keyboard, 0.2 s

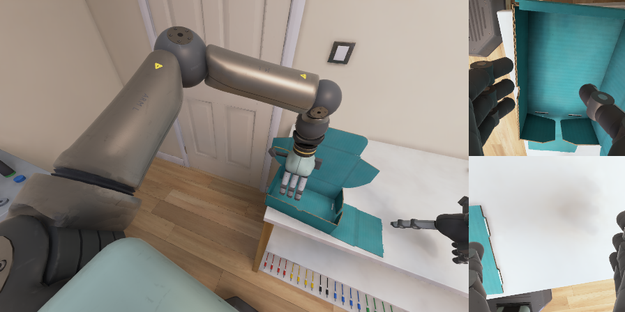R 576 534 206, 7 98 19, 84 5 -53, 126, tips 0 -75 145, 23 74 146, 0 74 147, -23 74 146. L 198 465 350, 4 100 -4, 49 2 87, 66, tips 0 43 145, 23 -41 147, 0 -41 147, -23 -41 146. Base. Head 29 43. Camera 1392, 0 69 72, 100 0 0

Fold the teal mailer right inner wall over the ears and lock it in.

R> d3 f2 s1 L> d3 s1 B 0 -2 0.0
